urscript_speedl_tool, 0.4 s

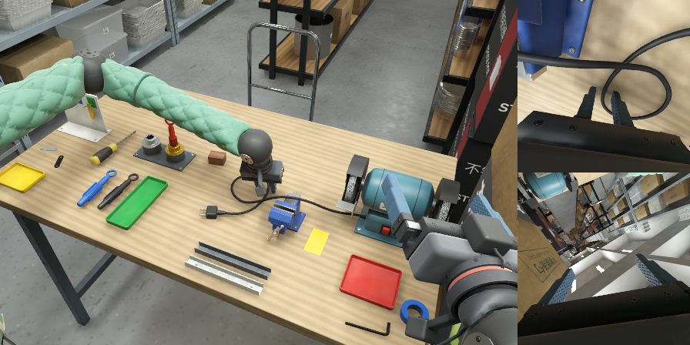R 214 348 348, 2 7 100, -96 -26 4, 110. L 24 816 851, 16 95 27, -97 10 23, 28. Camera 833, 0 66 75, 100 0 0

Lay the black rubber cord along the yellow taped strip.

speedl(in_tool([0.000, 0.000, 0.000, 0.00, 0.00, 0.00]), a=5) # right
rq_move(0) # right
speedl(in_tool([0.000, 0.000, 0.001, 0.00, 0.00, 0.00]), a=5) # left
rq_move(254) # left
